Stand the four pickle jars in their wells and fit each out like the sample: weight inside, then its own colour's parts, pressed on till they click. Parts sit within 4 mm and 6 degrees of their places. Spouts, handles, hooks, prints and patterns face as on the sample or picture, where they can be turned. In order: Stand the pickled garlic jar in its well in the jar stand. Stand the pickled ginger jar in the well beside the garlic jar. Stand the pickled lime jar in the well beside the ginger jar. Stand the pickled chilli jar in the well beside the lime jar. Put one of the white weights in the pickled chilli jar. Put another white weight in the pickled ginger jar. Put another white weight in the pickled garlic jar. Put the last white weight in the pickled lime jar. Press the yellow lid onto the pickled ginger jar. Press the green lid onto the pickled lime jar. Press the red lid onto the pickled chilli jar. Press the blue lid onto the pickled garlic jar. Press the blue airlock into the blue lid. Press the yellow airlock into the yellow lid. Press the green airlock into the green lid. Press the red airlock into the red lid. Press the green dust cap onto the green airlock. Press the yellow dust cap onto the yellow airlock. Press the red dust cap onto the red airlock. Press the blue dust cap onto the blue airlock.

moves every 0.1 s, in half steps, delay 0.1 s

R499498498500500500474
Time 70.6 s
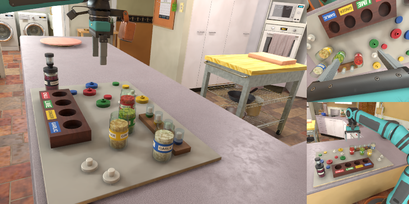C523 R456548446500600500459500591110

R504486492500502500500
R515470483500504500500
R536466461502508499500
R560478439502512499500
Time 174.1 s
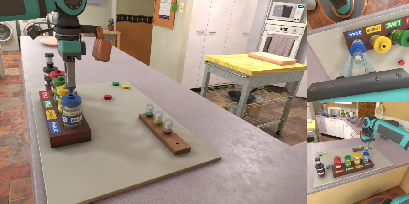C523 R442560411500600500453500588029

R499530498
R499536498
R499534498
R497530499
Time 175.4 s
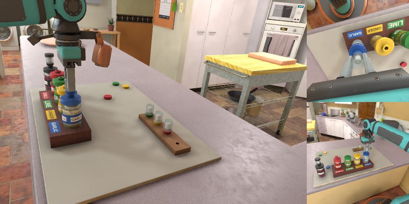C523 R442563411500600500453500588029

R499494498
R499496498
R499502498
R499504498500500500514
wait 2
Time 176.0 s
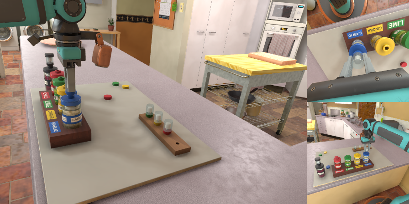C523 R442564411500600500453500588035

hold
R497482499
R497452499
R506426501
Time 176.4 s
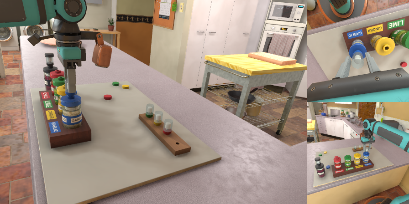C523 R442563411500600500453500588043

R518416505
R545436513
R579470523
R608508533500500500505
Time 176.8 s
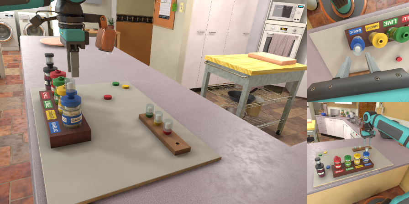C523 R446551412500600500453500588043

R624538536
R628554538
R627560536
R627560536
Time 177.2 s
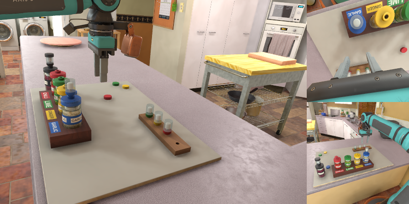C523 R466557418500600500453500588048

R627562536
R627562536
R627562536
R626564534
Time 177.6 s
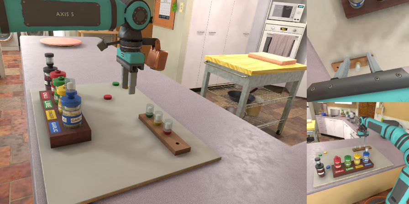C523 R487567424500600500453500588048

R623566534
R609568531
R588566525
R555552516
